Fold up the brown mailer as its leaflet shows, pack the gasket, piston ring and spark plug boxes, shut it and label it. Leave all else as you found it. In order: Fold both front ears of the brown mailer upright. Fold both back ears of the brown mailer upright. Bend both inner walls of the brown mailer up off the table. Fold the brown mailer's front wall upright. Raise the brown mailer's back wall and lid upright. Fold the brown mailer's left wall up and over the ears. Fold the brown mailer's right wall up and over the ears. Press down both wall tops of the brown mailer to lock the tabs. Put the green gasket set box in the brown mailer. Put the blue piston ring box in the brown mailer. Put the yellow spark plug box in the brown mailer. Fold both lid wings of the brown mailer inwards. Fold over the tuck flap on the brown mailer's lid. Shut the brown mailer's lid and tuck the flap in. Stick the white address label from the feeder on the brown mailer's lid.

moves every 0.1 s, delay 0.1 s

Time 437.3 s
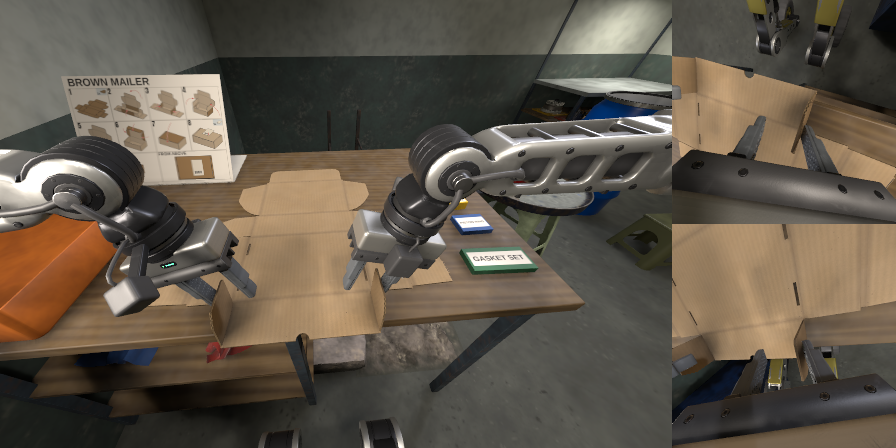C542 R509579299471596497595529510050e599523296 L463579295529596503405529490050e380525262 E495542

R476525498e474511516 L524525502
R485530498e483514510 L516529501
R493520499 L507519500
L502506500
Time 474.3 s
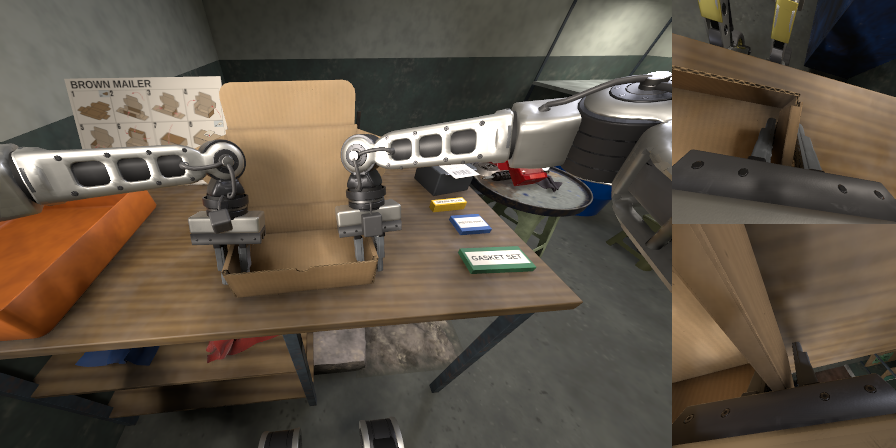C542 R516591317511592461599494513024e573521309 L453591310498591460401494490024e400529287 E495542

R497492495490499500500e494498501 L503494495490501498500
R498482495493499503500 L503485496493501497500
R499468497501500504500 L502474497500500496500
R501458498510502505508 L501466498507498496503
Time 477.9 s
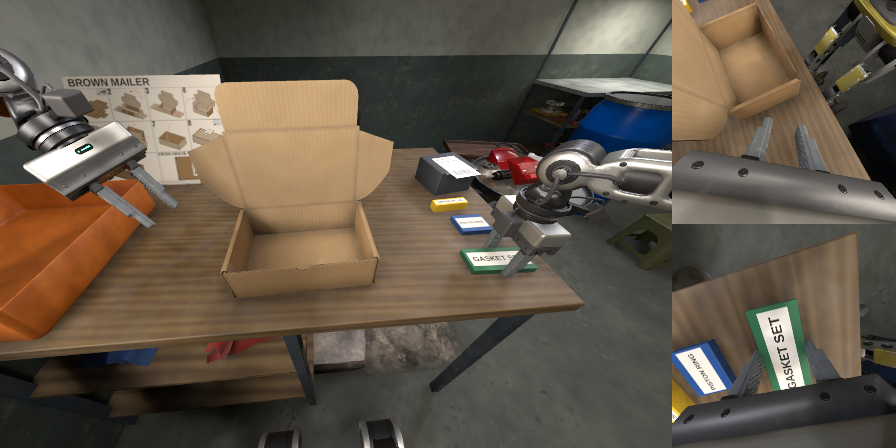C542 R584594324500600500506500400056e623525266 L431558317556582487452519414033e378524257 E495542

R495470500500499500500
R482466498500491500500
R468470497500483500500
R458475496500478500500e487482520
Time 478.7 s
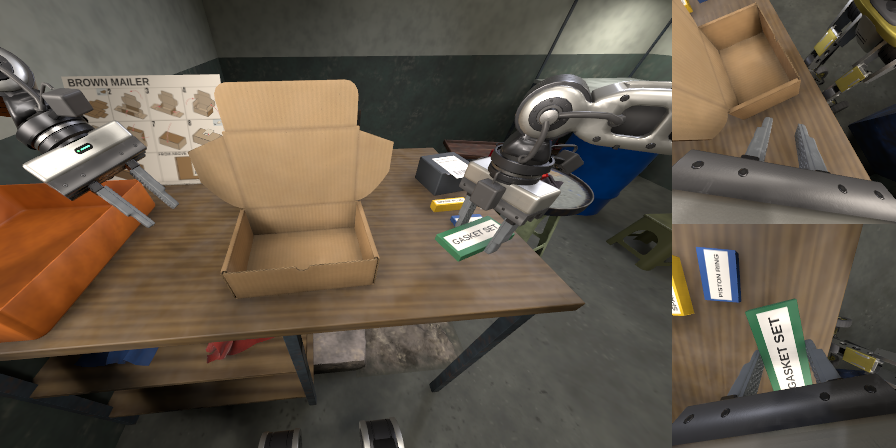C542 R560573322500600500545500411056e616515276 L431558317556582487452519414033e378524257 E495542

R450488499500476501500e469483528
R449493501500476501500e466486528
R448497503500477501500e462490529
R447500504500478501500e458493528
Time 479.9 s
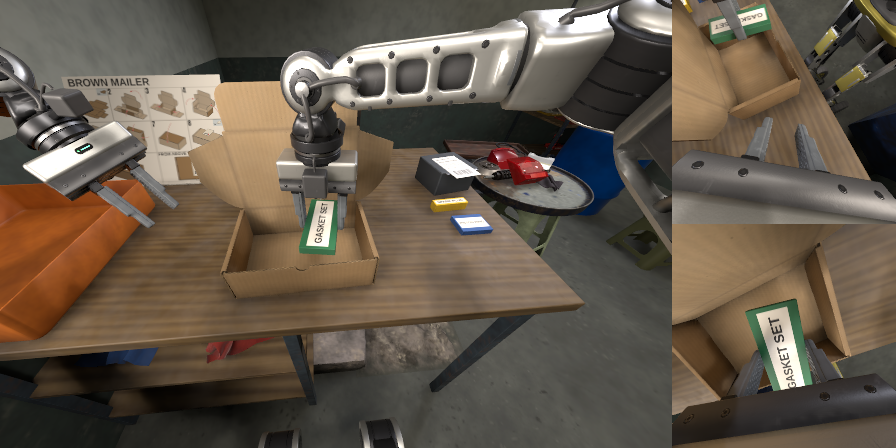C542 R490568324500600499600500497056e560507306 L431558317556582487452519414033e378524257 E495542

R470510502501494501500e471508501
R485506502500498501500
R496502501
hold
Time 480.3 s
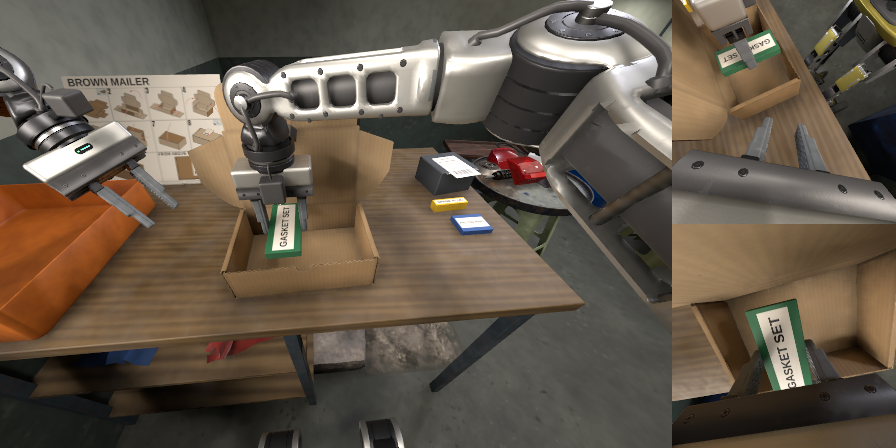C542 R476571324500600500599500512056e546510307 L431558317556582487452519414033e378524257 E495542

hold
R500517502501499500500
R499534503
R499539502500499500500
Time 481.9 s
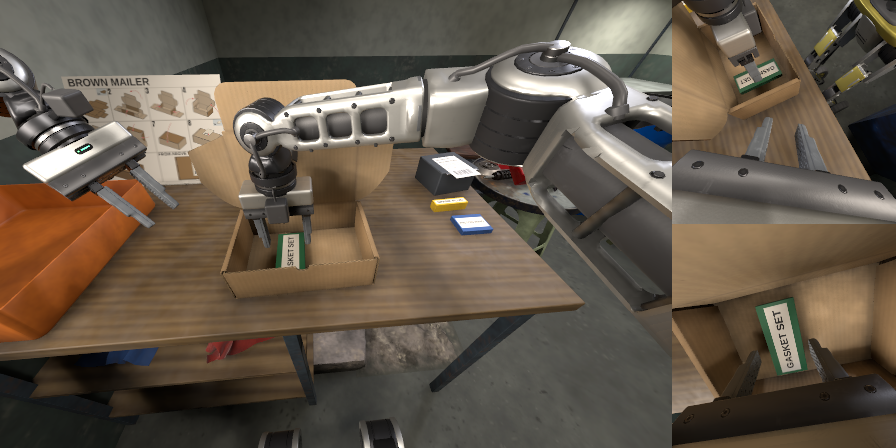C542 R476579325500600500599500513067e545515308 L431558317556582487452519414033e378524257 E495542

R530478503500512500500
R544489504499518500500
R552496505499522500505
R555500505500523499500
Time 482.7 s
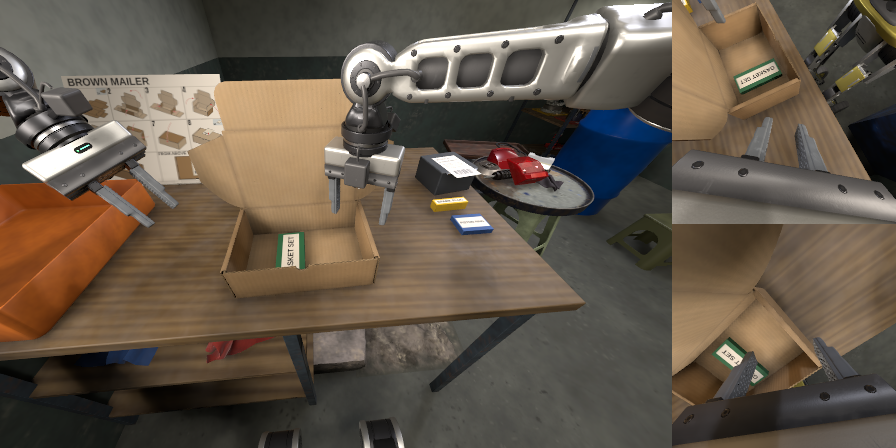C542 R513567329500600500592500461079e580506302 L431558317556582487453519414033e378524257 E495542

R555500505499523500503
R555500507500523499500
R554501510500523499500
R552504516500522499500
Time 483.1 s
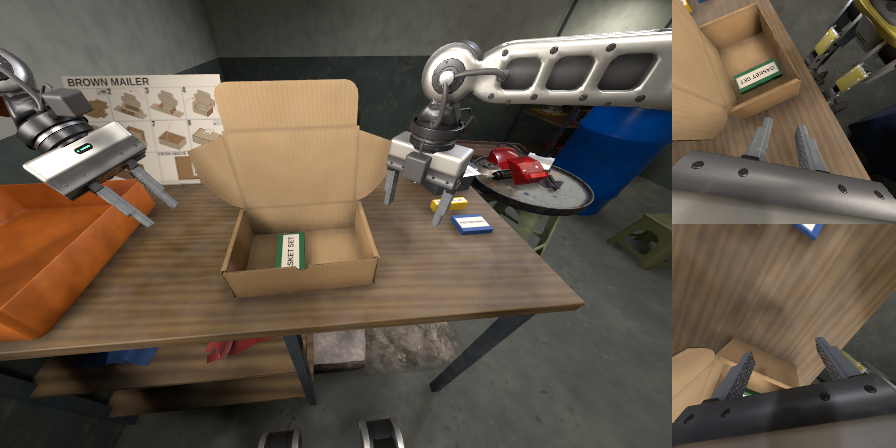C542 R537567332500600500573500432085e598508292 L431558317556582487452519414033e377524257 E495542

R551507520500522499500
R550509523500522500500e514507489
R549509525500523500500
R550509527500523500500
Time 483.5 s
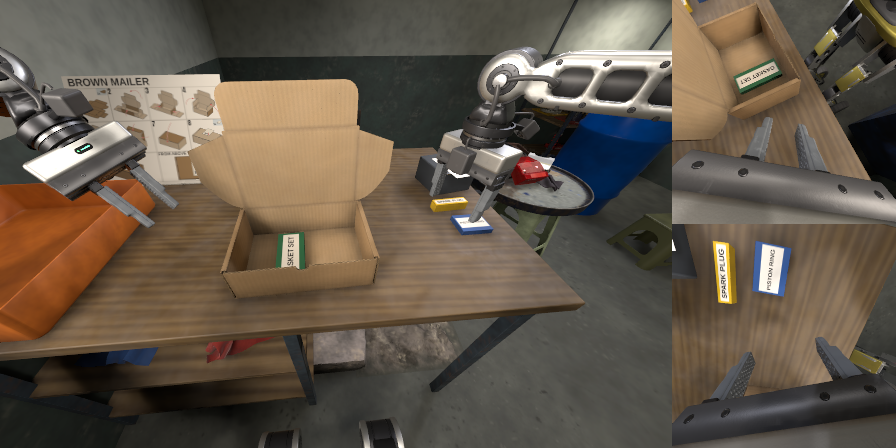C542 R560570341500600500545500411085e607512286 L431558317556582487453519414033e377524257 E495542

R550513525500521499500
R537522519500516499500
R521528511500511499500
R509519505
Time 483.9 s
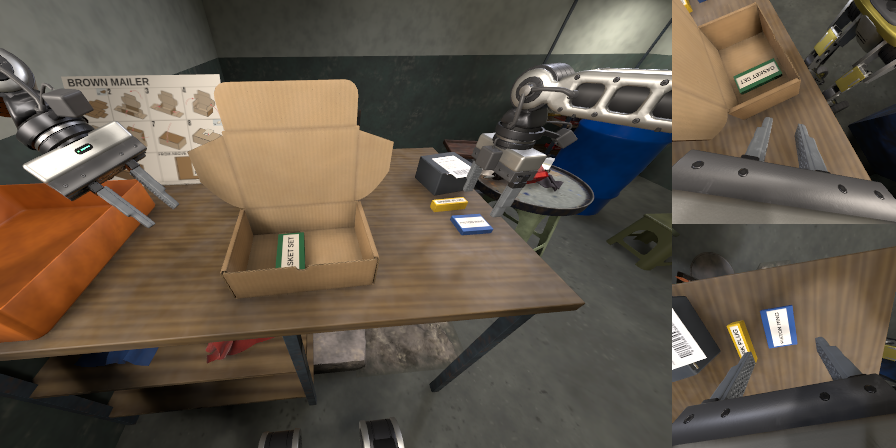C542 R580576351500600499515499401085e609516285 L431558317556582487452519414033e377524257 E495542

R502506502501501500500
hold
R500500500
R500502500
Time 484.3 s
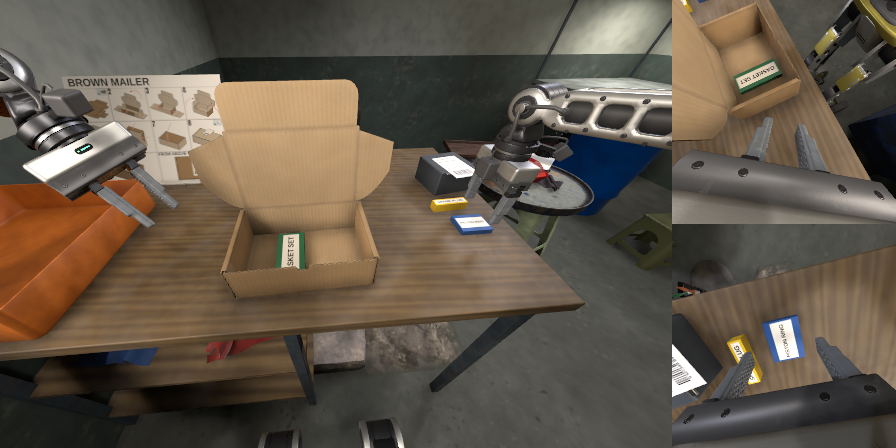C542 R583581353500600500511500401085e609518286 L431558317556582487452519414033e378524257 E495542

R499511500
R499520499500501500500
R499522500
R500519500
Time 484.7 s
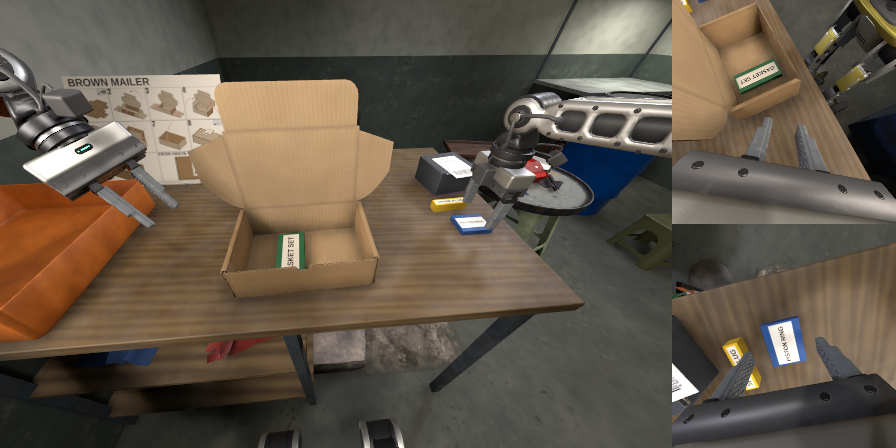C542 R582586352500600500510500401085e609520286 L431558317556582487452519414033e378524257 E495542

R500516500e498502503
R500513500500500500464
R500506500
hold
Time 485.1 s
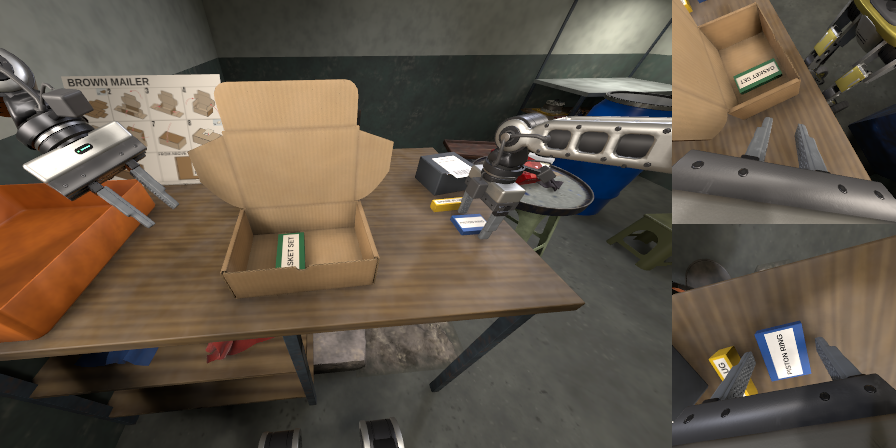C542 R582593352500600500510500400070e609522287 L431558317556582487452519414033e378524257 E495542

R500501500
R500498500
R500482497
R499464494500500500490
R493460491500498500500
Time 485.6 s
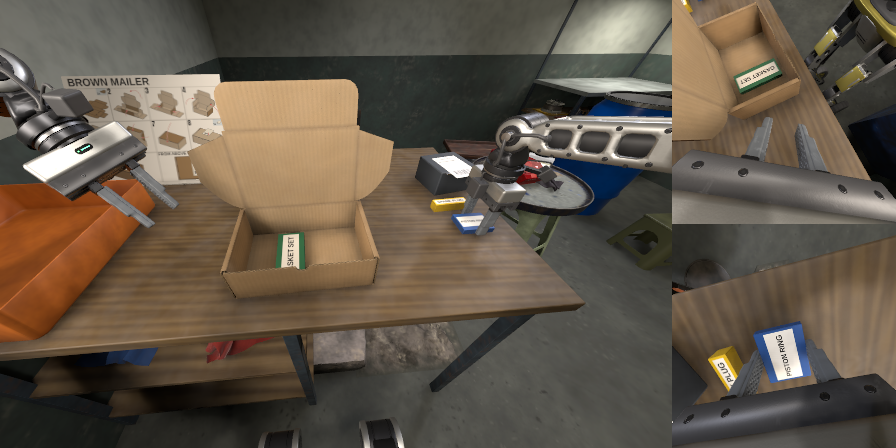C542 R582590352500600500510500400057e609521286 L431558317556582487452519414033e377524257 E495542

R484466488500494500500
R471475484500486500500
R459481480499479500500
R453485477499476500500e492488505
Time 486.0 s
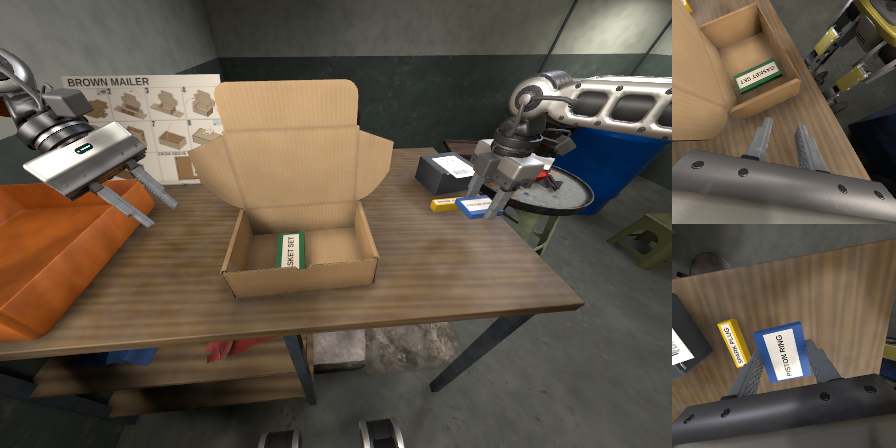C542 R575575346500600501521501402057e611516283 L431558317556582487452519414033e377524257 E495542

R450487477500475500500e489487507
R449489477500475500500e486489510
R449490479499475500500e482490514
R447492484499476501500e476490518
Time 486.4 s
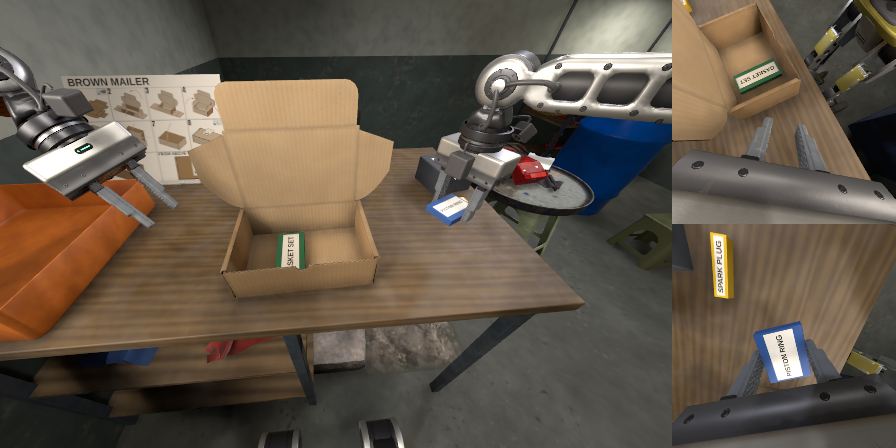C542 R553569336501600501556500417057e606510287 L431558317556582487452519414033e378524257 E495542

R445496488500476501500e470491521
R444499492500476500500e464493523
R443500495500476500500e459496524
R443501495500476501500e457498522
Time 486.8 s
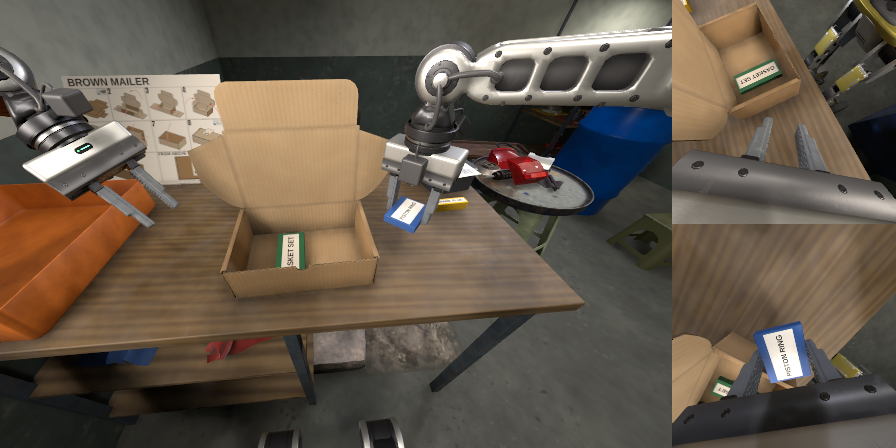C542 R529567330501600500582500443057e592506296 L431558317556582487452519414033e378524257 E495542

R444501495500475501500e455499519
R444501495500475501500e453501516
R443501495500476500500e450503513
R442501495500476500500e449504509
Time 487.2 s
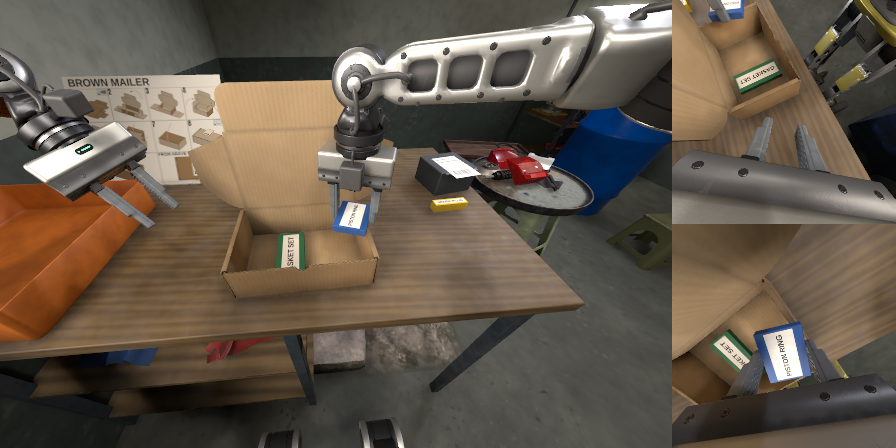C542 R504568328500600500598500479057e572506304 L431558317556582487452519414033e378524257 E495542

R443503495500477501500
R453507497501484501500
R467510499501492500500
R483507500
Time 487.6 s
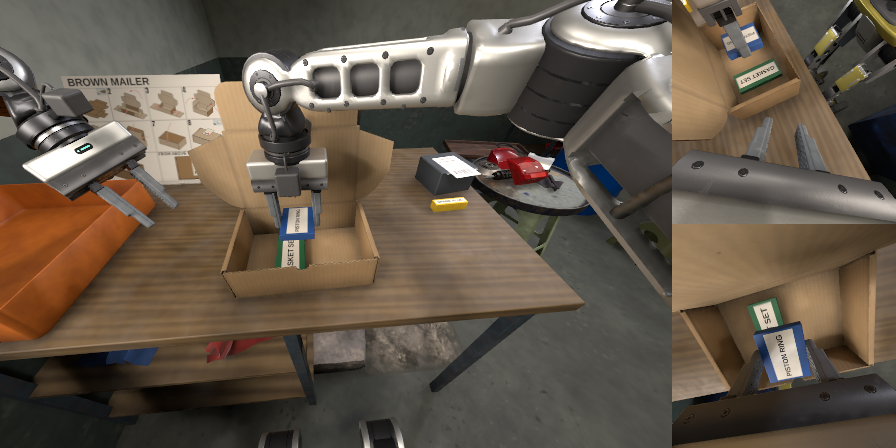C542 R480569325500600500599500511057e550509307 L431558317556582487452519414033e378524257 E495542

R495502500
hold
hold
R501515501
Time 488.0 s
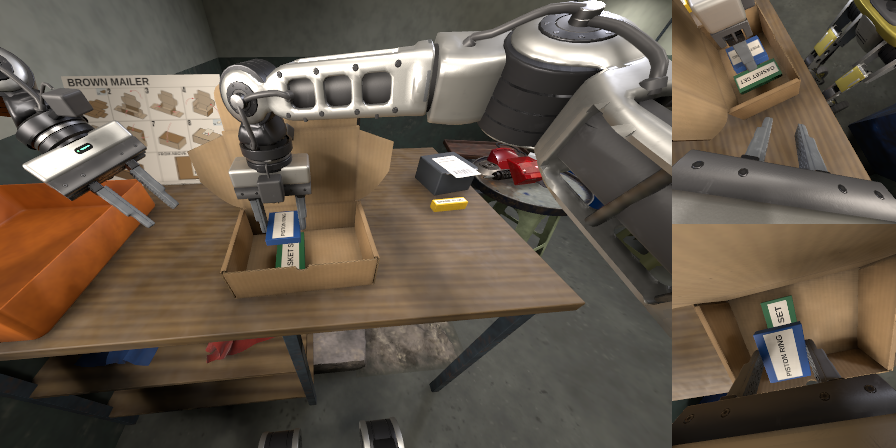C542 R476571325500600500599500513057e545510307 L431558317556582487452519414033e378524257 E495542

R501531501
R501535501
R500531500
R500525500
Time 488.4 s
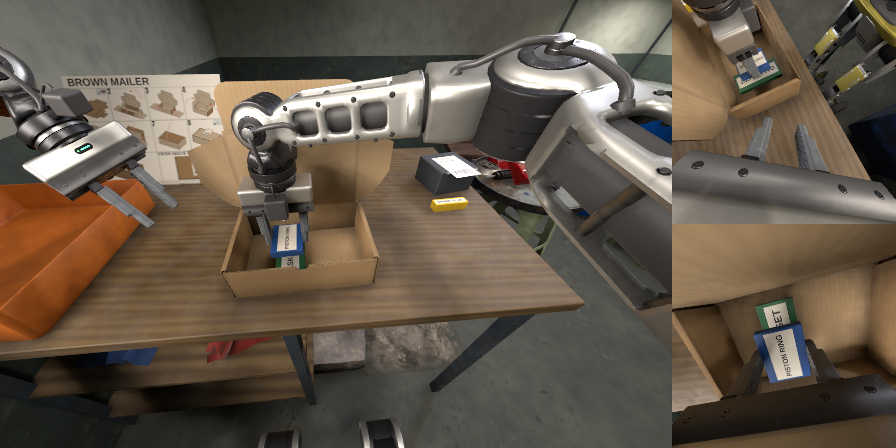C542 R476581325500600500599500513057e545516308 L431558317556582487452519414033e378524257 E495542

R500518500500500501511
R500509500
R501503500500500500500
hold
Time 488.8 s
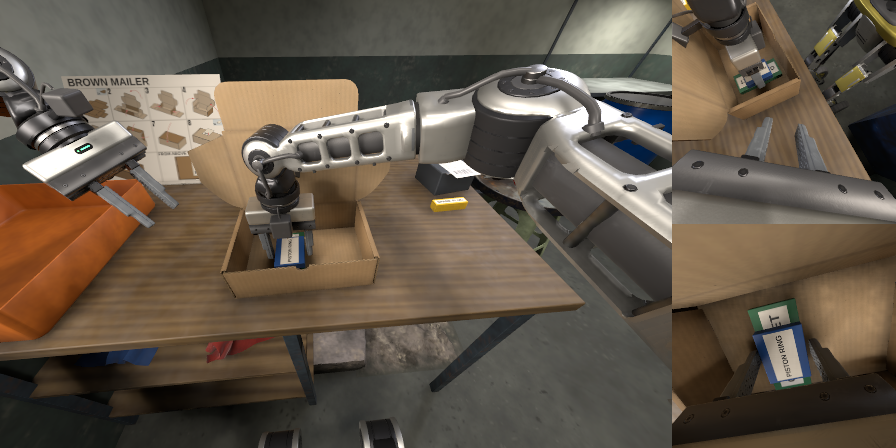C542 R476590325500600500599500513068e545520309 L431558317556582487452519414033e378524257 E495542

R500496500
R500479500
R500461500e502479496
R502455500e504474494
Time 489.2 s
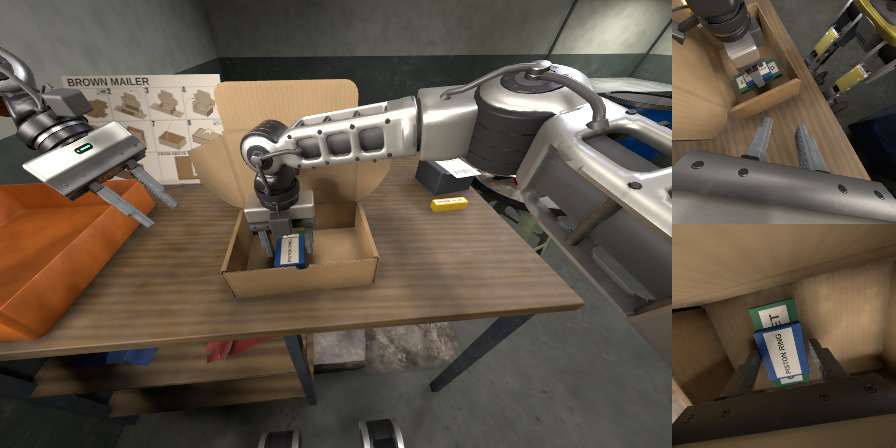C542 R476586325500600500599500513068e545518309 L431558317556582487452519414033e378524257 E495542

R507458501500501500497
R523471502500509500500
R539485504500517500497
R549495505499520500500
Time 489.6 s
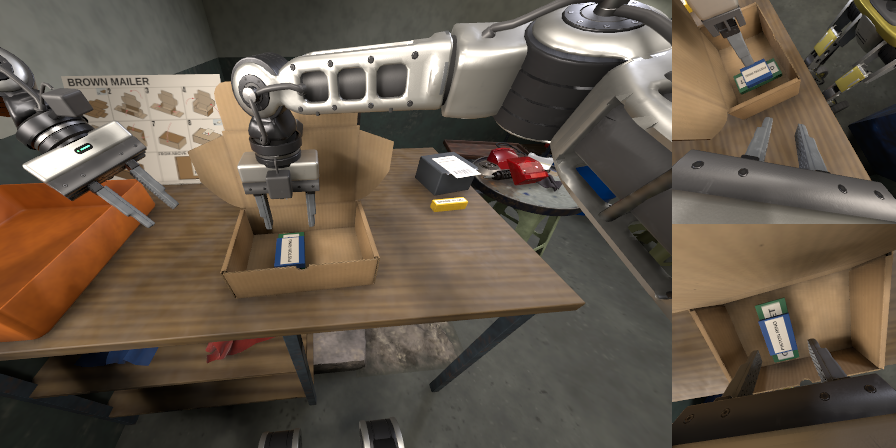C542 R481569326500600500600500507065e551508307 L431558317556582487452519414033e378524257 E495542

R553499505499521500500
R555499505500522499500
R556499505500522499495e547495486
R556500505500522500500e545497483
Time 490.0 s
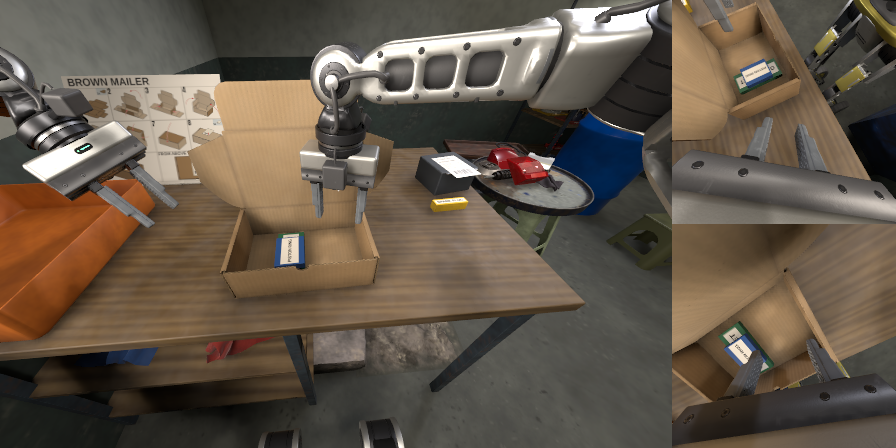C542 R504567328500600500597500475062e572507304 L431558317556582487453519414033e378524257 E495542

R555499505500522500497e544501481
R555499506499522499500e540503480
R555499507499522499500e537505479
R552501512500521500500e530506481
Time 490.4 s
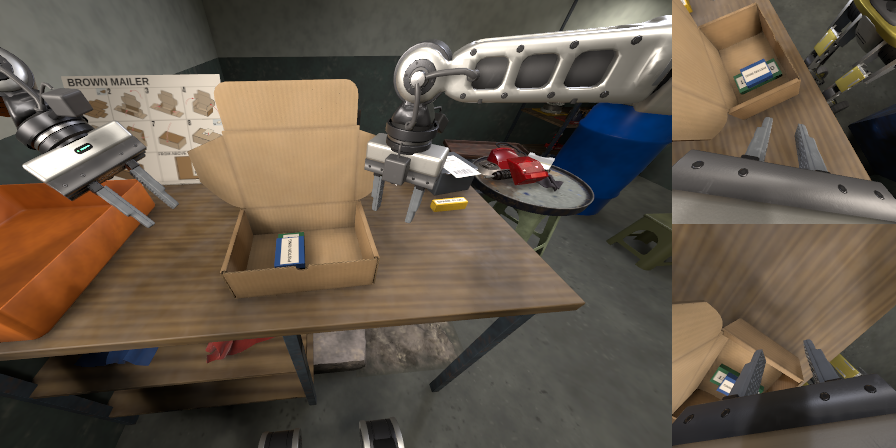C542 R528567331500600500583500444054e592507296 L431558317556582487453519414033e377524257 E495542

R547502519500521500500
R541505529500521499500
R536507538500520499497
R533508543500520499497
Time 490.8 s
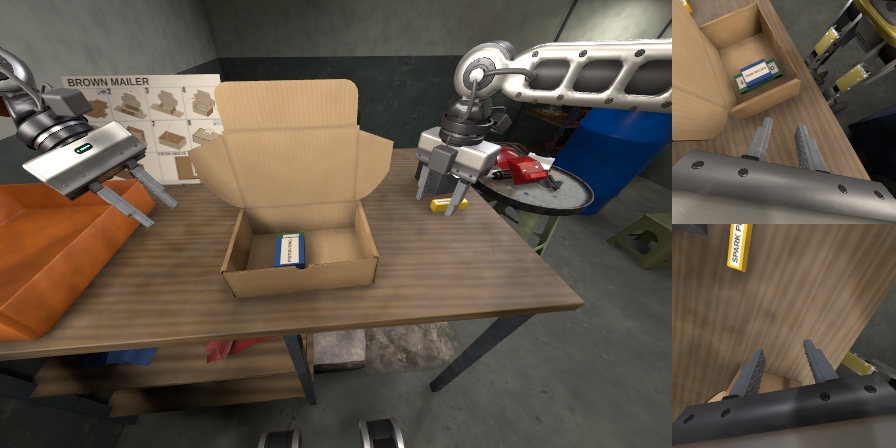C542 R549568340500600500560500420054e602510290 L431558317556582487453519414033e377524257 E495542

R532509545500520500500
R533510547500520500500
R532513546501519499500
R523521534501514499500
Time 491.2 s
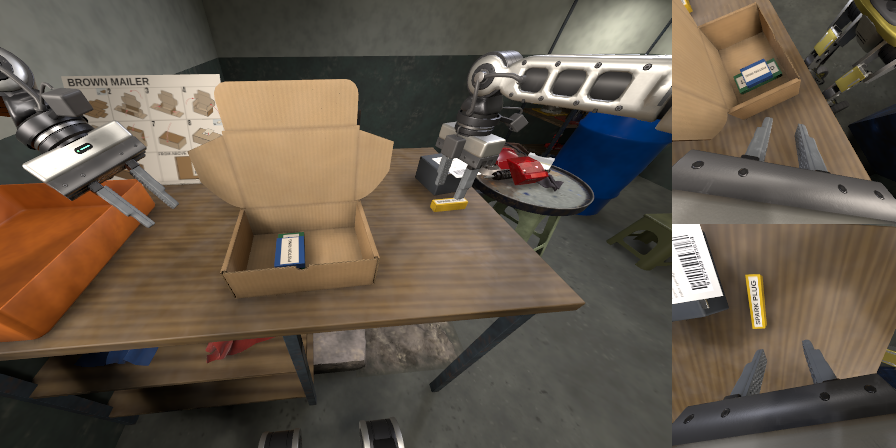C542 R564572359499600499532499405051e597514295 L431558317556582487452519414033e378524257 E495542

R513527520501509500500
R505519510501505500500
R500507504
hold
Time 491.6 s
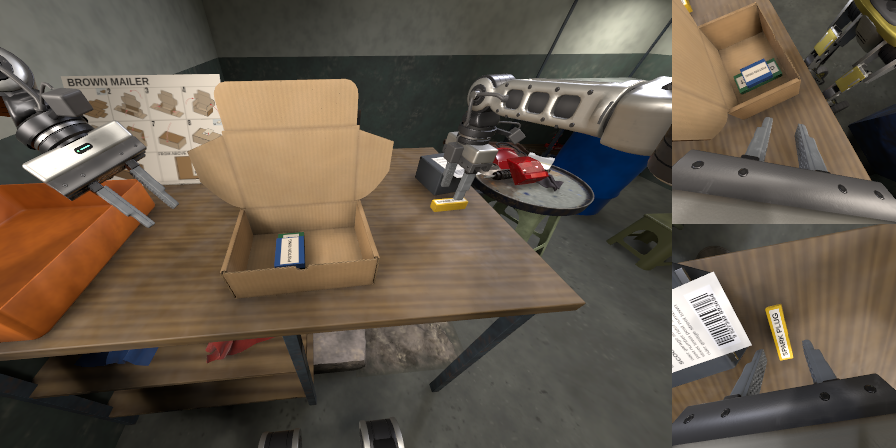C542 R572581370500600499516499401051e591520301 L431558317556582487452519414033e377524257 E495542

hold
hold
hold
R500511500
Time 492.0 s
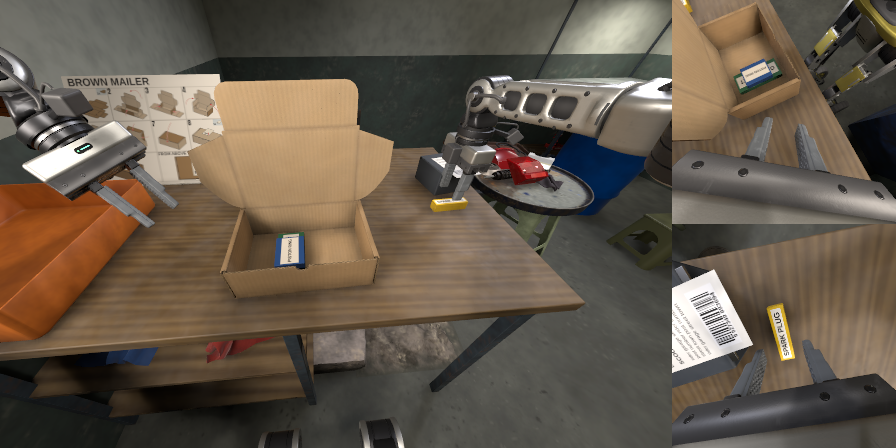C542 R571581370500600500516500401051e591520301 L431558317556582487452519414033e378524257 E495542

R500521499e500505501
R500523499
R499518500
R500516500
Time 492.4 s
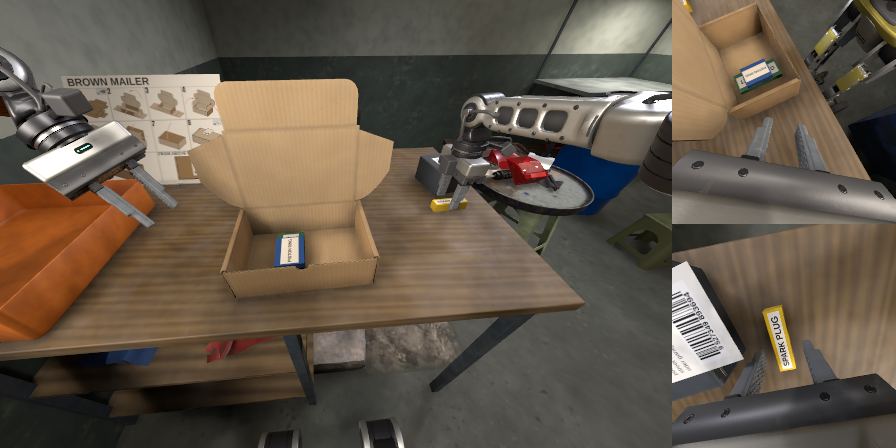C542 R571589370500600500516500401051e591522301 L431558317556582487452519414033e378524257 E495542

R500513500500501500465
R500507500
hold
hold
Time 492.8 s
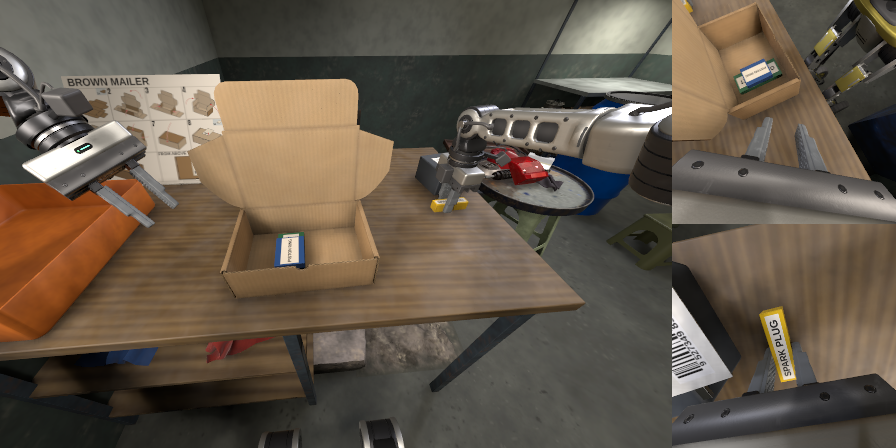C542 R571593370500600500516500401023e591525302 L431558317556582487452519414033e378524257 E495542

R500497500
R501482498
R500466494500499500500
R496461488500498500500
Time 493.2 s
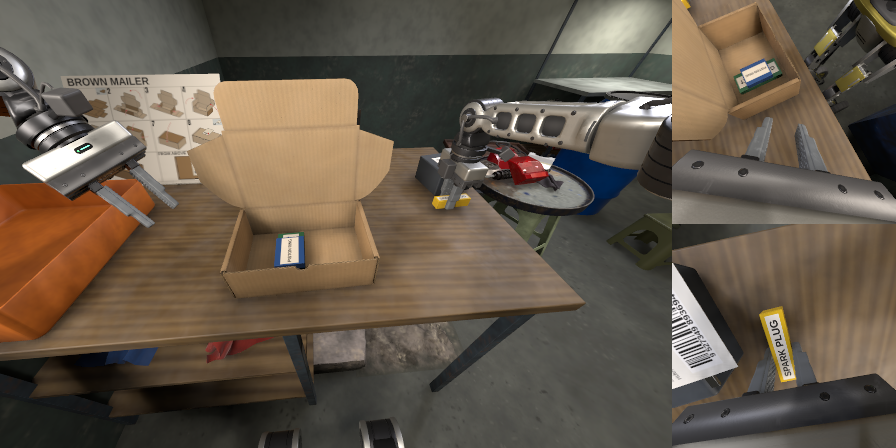C542 R572588369500600500516500401023e591523301 L431558317556582487452519414033e378524257 E495542

R491466482500496500500
R482475474500489500500
R475482466500481500500
R470486460499478500500
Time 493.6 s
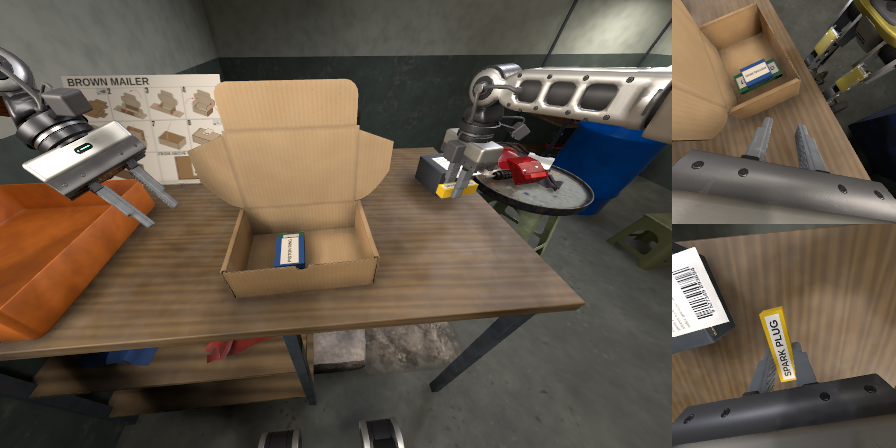C542 R566575359500600501528501404023e597515296 L431558317556582487452519414033e378524257 E495542

R468488458499478500500e510489488
R467489458499479500500e507489490
R467489459499479500500e503491494
R465491466499477500500e496494501
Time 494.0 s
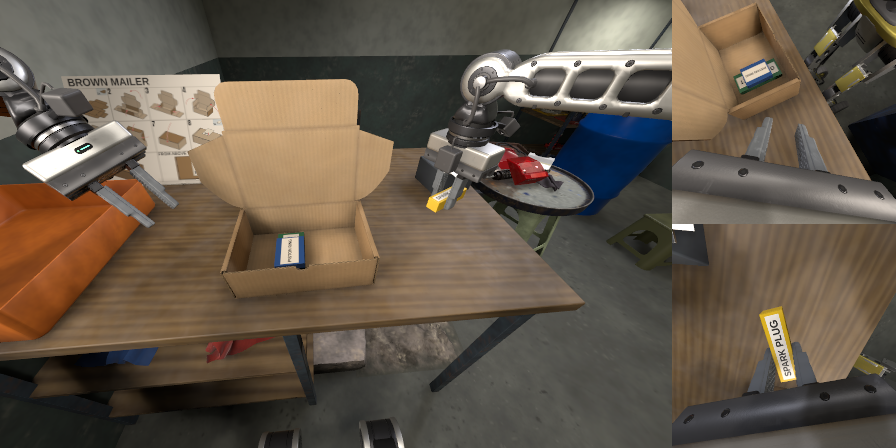C542 R552569341501600501558500419023e602511290 L431558317556582487452519414033e378524257 E495542

R461494475499476501500e488493507
R457498484499476501500
R454499491500475500500
R453501495500474500500
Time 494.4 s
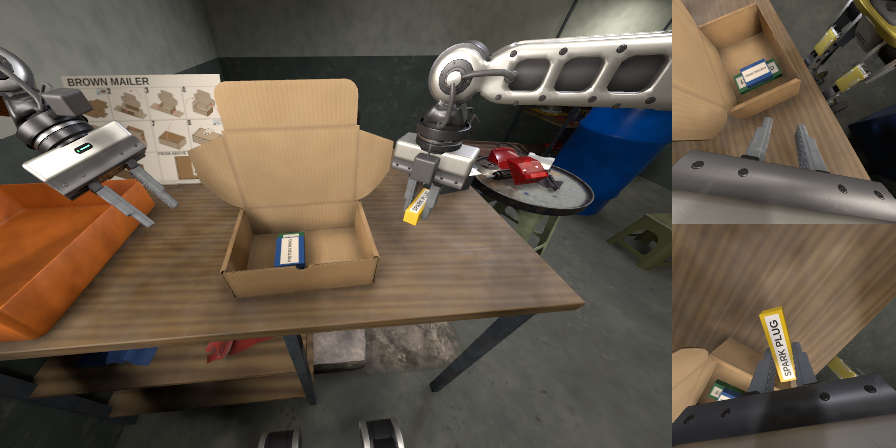C542 R534567331500600500584500445023e598507293 L431558317556582487452519414033e378524257 E495542

R454501496500474500500
R455501497500475501500
R454500497500475501500e463498515
R453502496500474500500e460499514
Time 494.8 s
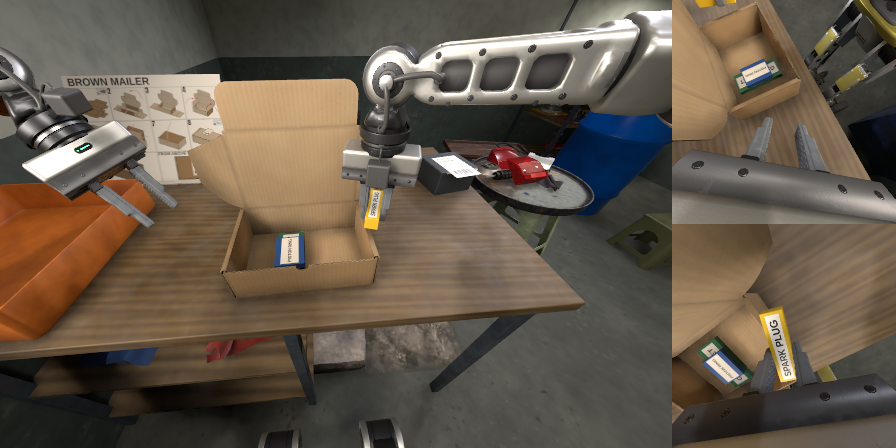C542 R514567329500600500598500482023e583507301 L431558317556582487452519414033e378524257 E495542

R453503496500476500500e459502512
R461507498500484501500
R472510499500492501500
R485507499
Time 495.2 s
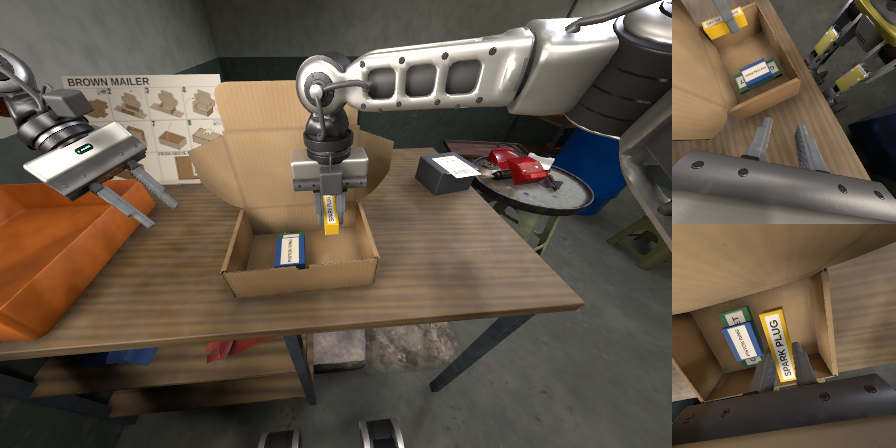C542 R495570327500600499599500512023e565508306 L431558317556582487452519414033e378524257 E495542

R495502500
hold
hold
R500513500
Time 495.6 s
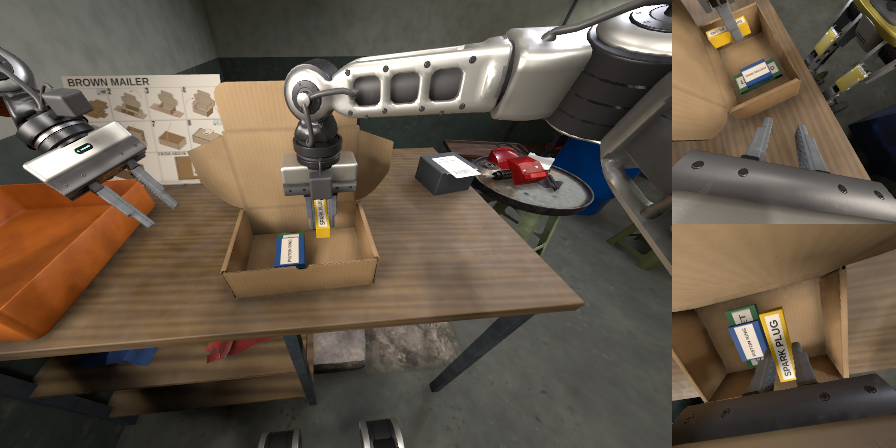C542 R493571327500600500599500513023e562509307 L431558317556582487452519414033e378524257 E495542

R500526500
R501531500
R500530501
R500527500
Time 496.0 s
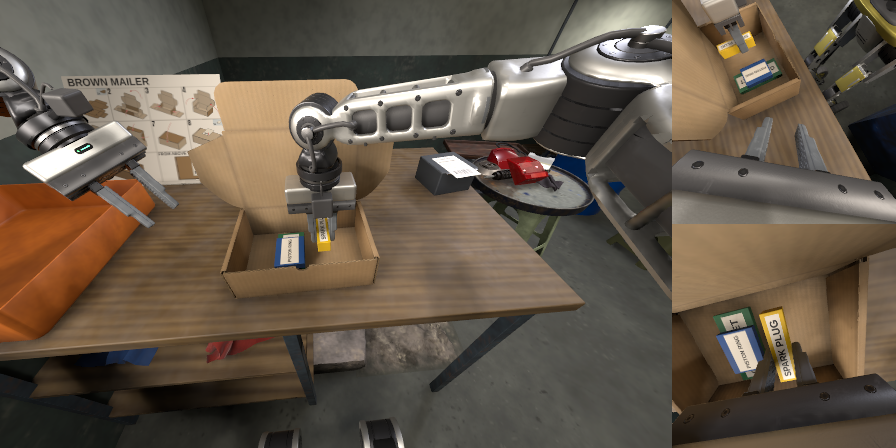C542 R493582327500600499599500513023e562514308 L431558317556582487452519414033e378524257 E495542

R500524500
R500518500
R500514500501500500512
R500508500
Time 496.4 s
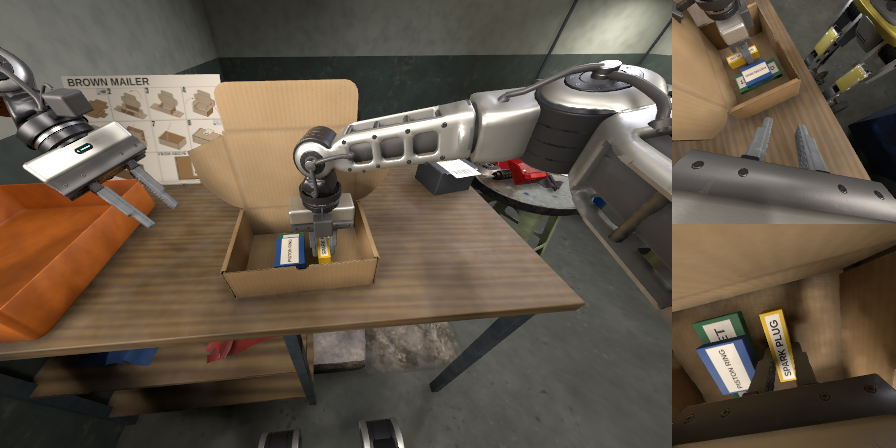C542 R493592327500600500599500513023e561519310 L431558317556582487452519414033e378524257 E495542

hold
hold
R500496500
R500480500e502486497
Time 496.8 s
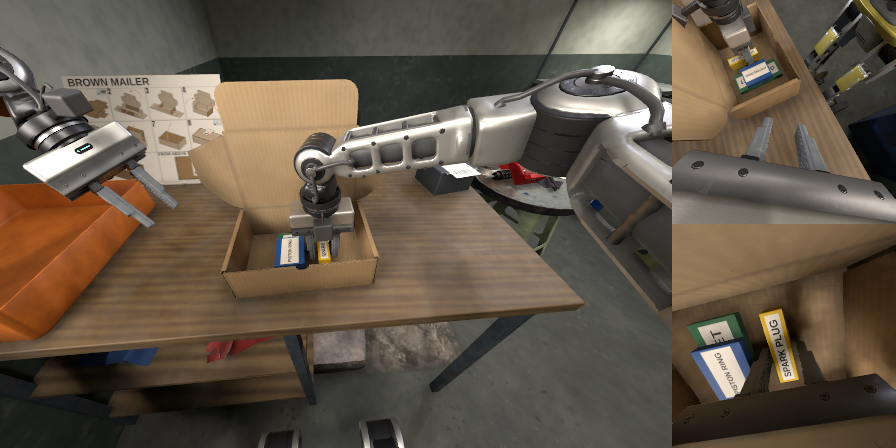C542 R493593327500600500599500513035e561520310 L431558317556582487452519414033e378524257 E495542

R500463500
R501455500
R503456500499501500500 L499499502499498499500
R510463500496506502500 L497494512495489494500
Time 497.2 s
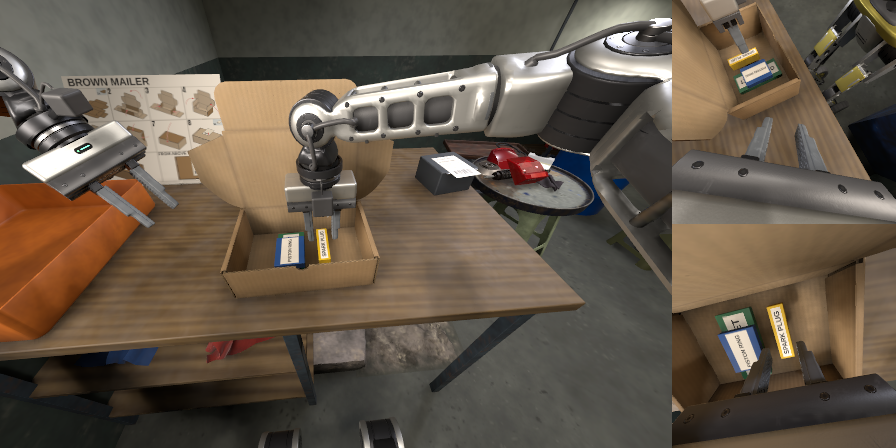C542 R493577327500600500599500513035e562513308 L431558317556581487453519414033e378524257 E495542

R519472501493512505500 L494490523491479488500e501500502
R532481502489518508500 L493488528489475486500
R540488501486523510500 L493487529488474486500
R543491501485525511500 L495488529489474486500
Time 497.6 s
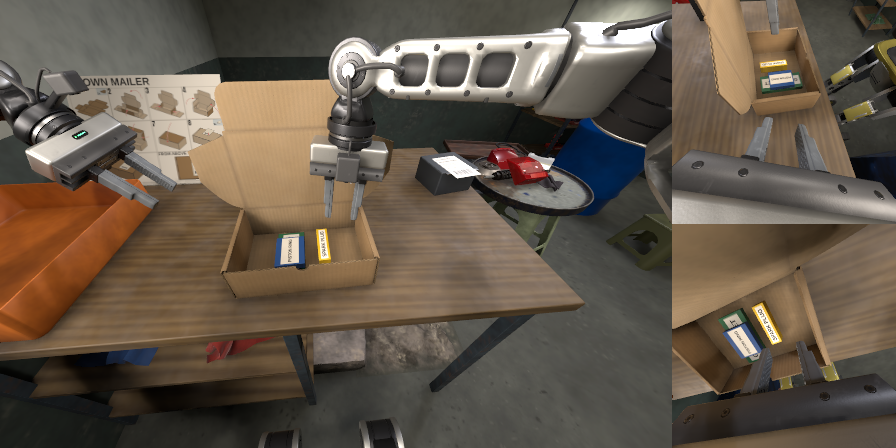C542 R504565328489599489599510490035e573510305 L428553327572569497485512402033e378524258 E495542

R543490502486525511500e549510480 L497490528490477487500
R543490503486525511500e546511477 L504494526494486492500
R541490504485525511500e541512476 L511498523
R536491506485525512500e533511478 L509499514
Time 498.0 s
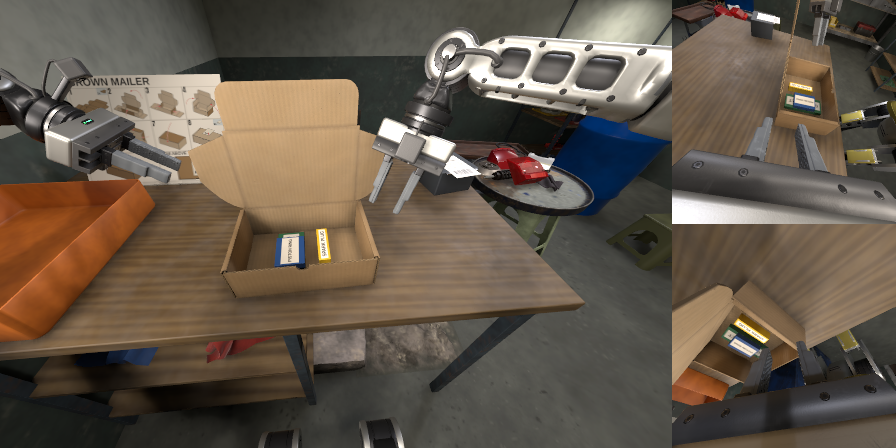C542 R523561329465591476585520450035e595515297 L428550339581557510513499401033e380526261 E495542

R528490509485524511500 L503500504
R520489515485524511500
R514488522486525511500
R508488527486525511500
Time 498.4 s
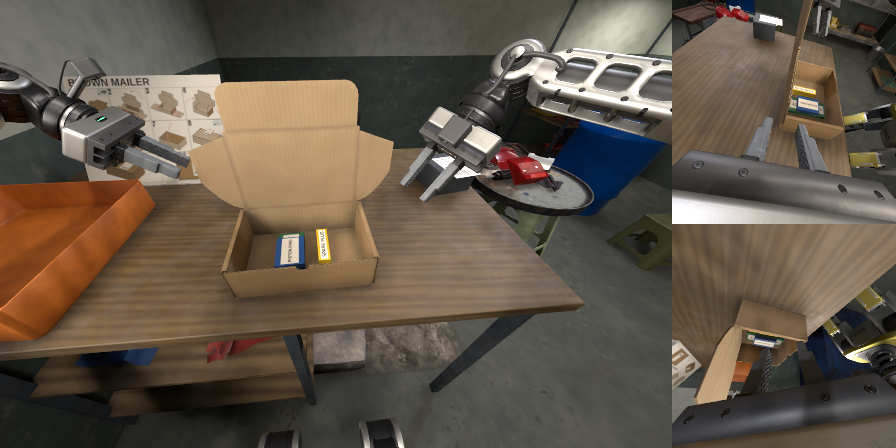C542 R534556335441576475556517419035e607520289 L430550341581558510513500401033e381525264 E495542

R503487530486525511500
R499488530486524511500
R496490528488521510500
R490494525493513506500
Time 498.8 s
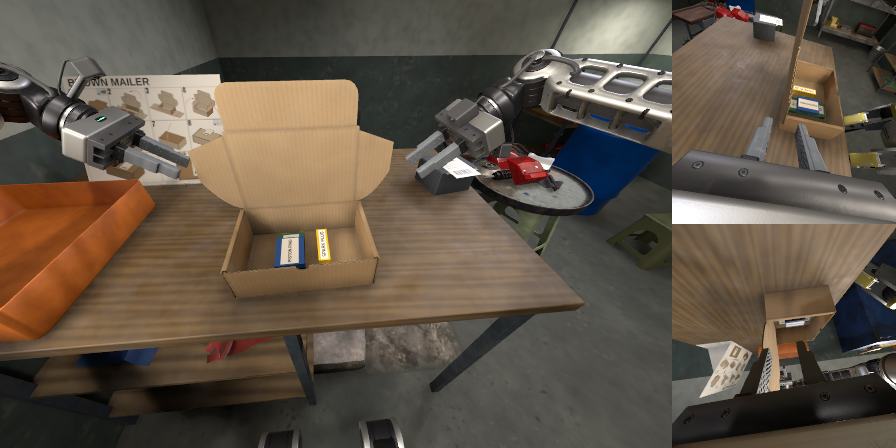C542 R535551348422560486520503402035e607523289 L430550341581558510513500401033e381525264 E495542

R484498519
R488500510
R496500503
hold
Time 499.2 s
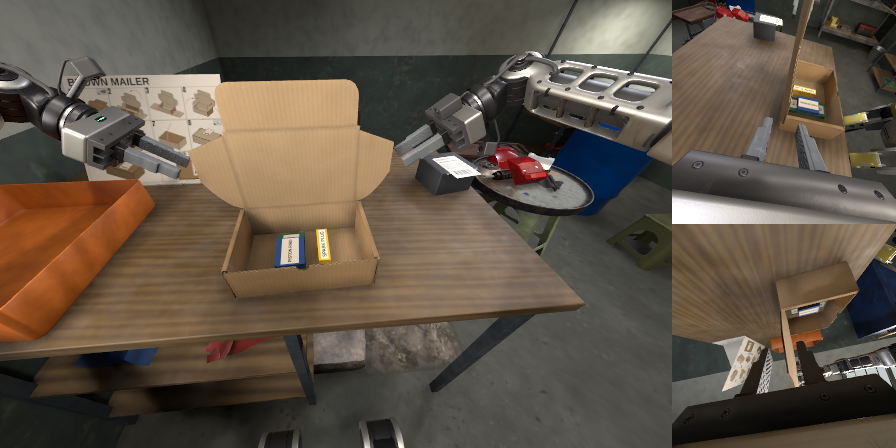C542 R531550354419557489513499401035e603524293 L430550341581558510513500401033e381525264 E495542

hold
R491500500500500500494e497494501 L509500502500500500496
R482500499500500500489e494495504 L518499503500500500491
R478499498 L521499503
